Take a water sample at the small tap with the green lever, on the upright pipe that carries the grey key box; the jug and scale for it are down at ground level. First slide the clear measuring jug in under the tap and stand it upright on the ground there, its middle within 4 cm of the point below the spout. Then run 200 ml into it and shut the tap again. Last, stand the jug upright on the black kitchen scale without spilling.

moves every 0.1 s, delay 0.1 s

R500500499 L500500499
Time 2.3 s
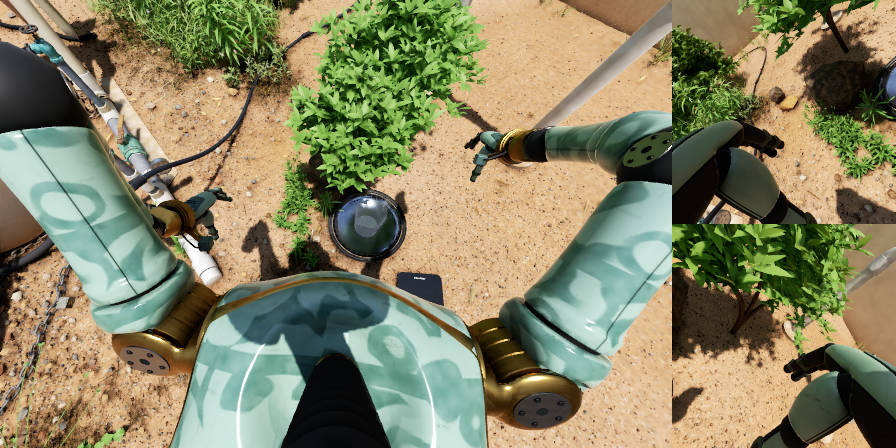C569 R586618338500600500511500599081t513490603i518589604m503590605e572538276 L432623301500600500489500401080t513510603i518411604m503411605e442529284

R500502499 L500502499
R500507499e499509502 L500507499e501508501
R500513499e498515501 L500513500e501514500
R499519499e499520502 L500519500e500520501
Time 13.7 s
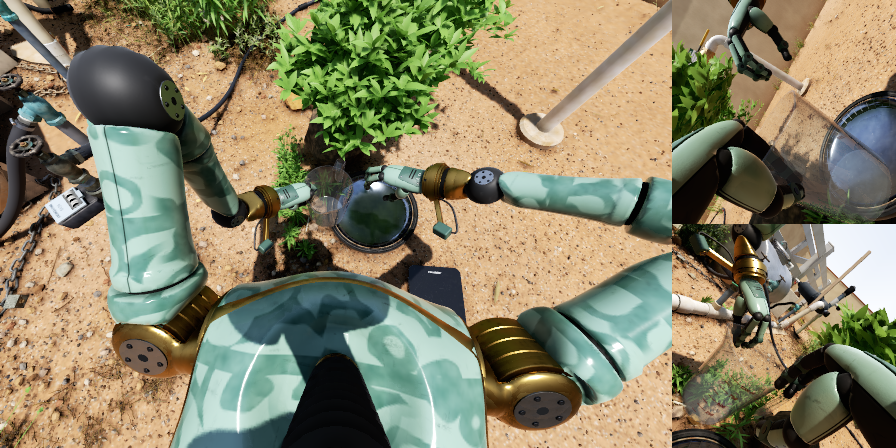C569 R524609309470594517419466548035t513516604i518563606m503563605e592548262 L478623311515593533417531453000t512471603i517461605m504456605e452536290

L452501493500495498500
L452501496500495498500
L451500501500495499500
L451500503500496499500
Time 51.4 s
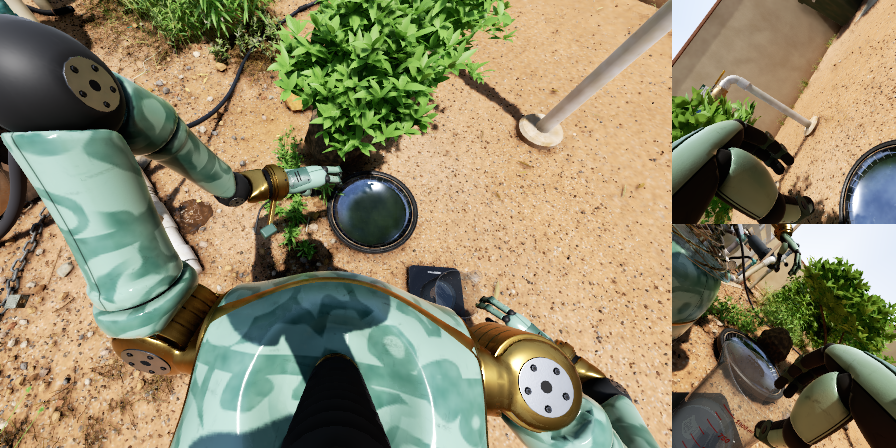C569 R592643245475589537450455574035t513516604i518563605m504564605e585578192 L496608312534589531415543471035t513484604i518437606m503437605e452528283

R515479478
R515479478
R513481479
R508489487
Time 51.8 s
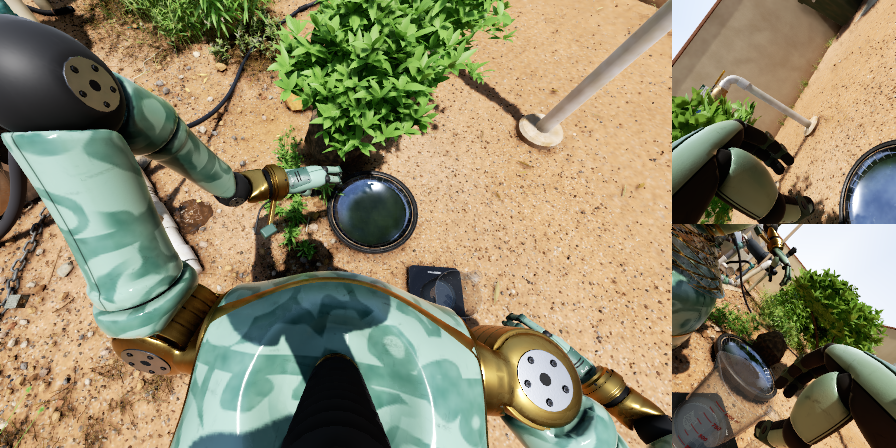C569 R598633236475589538450455574035t513516604i518563605m504564605e584573190 L496608312534589531415543471035t513484604i518437606m503437605e452528283

hold
R500499500
hold
hold
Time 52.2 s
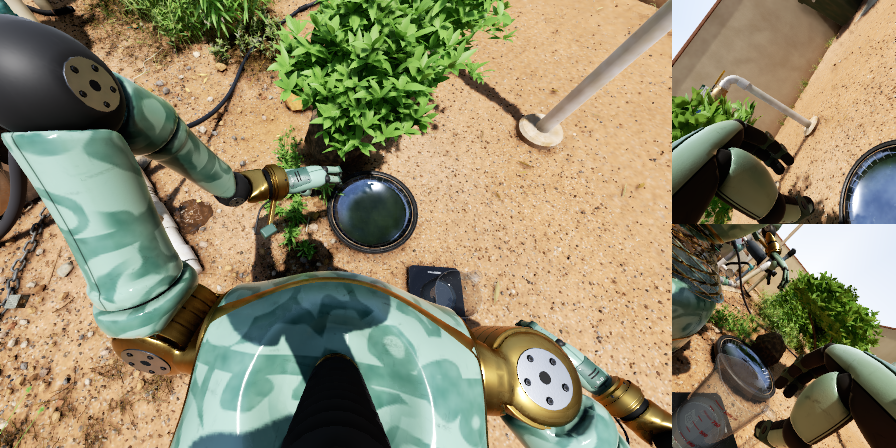C569 R599632235475589538450455574035t513515604i518563605m504564605e584572190 L496608312534589531415543471035t513484604i518437606m503437605e452528283

hold
hold
hold
hold
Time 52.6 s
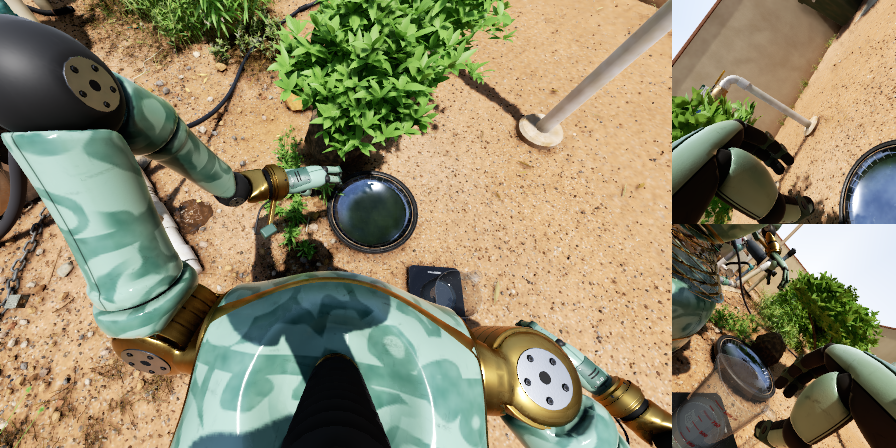C569 R599632235475589538450455574035t513515604i518563605m504564605e584572190 L496608312534589531415543471035t513484604i518437606m503437605e452528283

hold
hold
hold
hold
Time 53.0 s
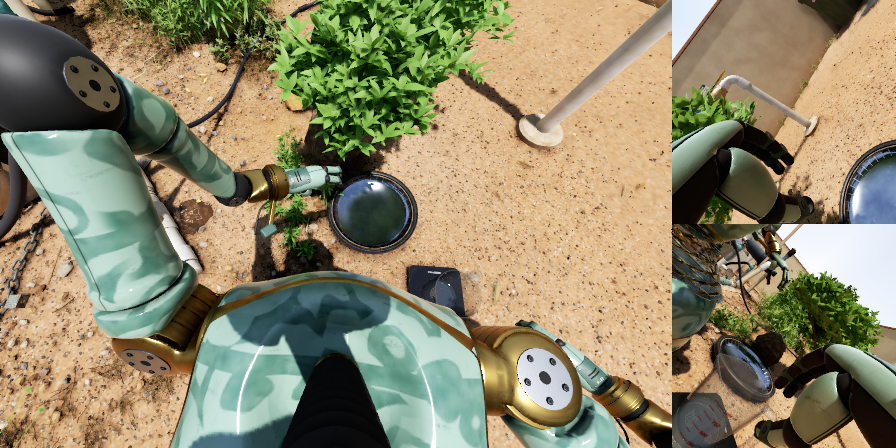C569 R599632235475589538450455574035t513515604i518563605m504564605e584572190 L496608312534589531415543471035t513484604i518437606m503437605e452528283

hold
hold
hold
hold
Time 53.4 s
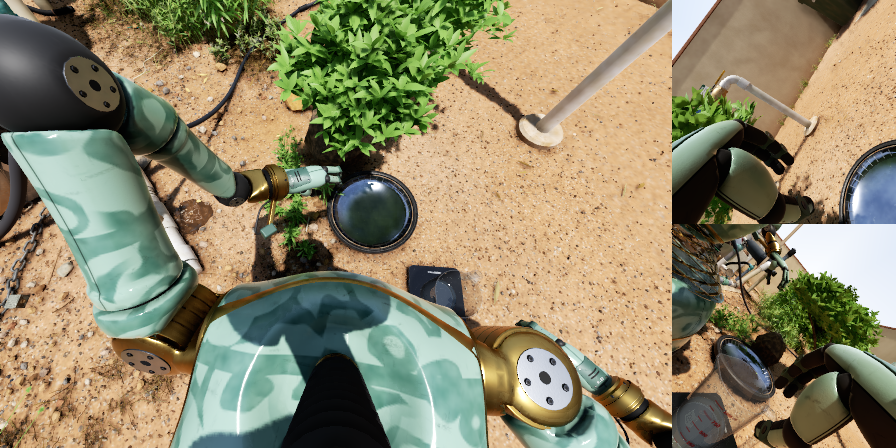C569 R599632235475589538450455574035t513515604i518563605m504564605e584572190 L496608312534589531415543471035t513484604i518437606m503437605e452528283

done
